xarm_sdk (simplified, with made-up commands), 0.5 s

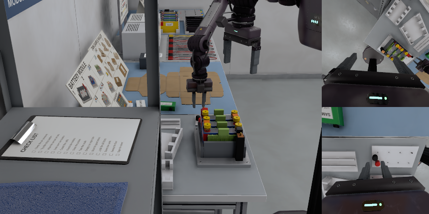R 336 -447 86, 0 0 -100, -89 46 0, 32. L 511 -5 439, 0 0 -100, 0 -100 0, 110. Base. Camera 1296 849 829, -46 -78 -42, -86 51 -2
right.set_servo_cartesian([336.2, -447.5, 86.1, -179.8, 0.0, -117.3])
right.set_gripper_position(244)
left.set_servo_cartesian([511.4, -4.8, 438.9, -179.9, 0.1, 0.0])
left.set_gripper_position(850)
base.move(0.0, 0.0, 0.0)

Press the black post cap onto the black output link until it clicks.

right.set_servo_cartesian([336.0, -449.0, 58.8, -179.8, 0.0, -117.3])
left.set_servo_cartesian([511.4, -5.7, 438.8, -179.9, 0.1, 0.0])
